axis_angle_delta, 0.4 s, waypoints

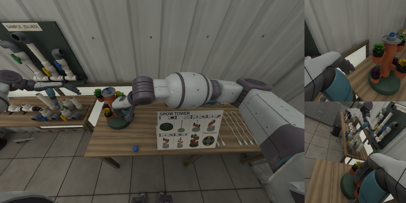R 439 131 315, 0 1 -100, 49 87 1, 54, tips 22 20 154, 29 95 155, 6 95 155. L 613 539 283, -21 -38 -90, -87 50 0, 119, tips 22 14 152, 30 -130 154, 6 -130 154. Base. Camera 133 -3 785, 66 -2 -75, -4 -100 0

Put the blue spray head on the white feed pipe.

right position: -3.3 -2.5 -9.7; rotation: -0.03 0.04 1.00 12.5; gripper: 5.4; thumb: 0.0 0.0 0.0; index: 0.0 -0.1 0.0; middle: 0.0 0.0 0.0
left position: 0.0 0.0 -0.1; rotation: 0.40 0.83 -0.39 0.1
base: 0.0 0.0 0.0
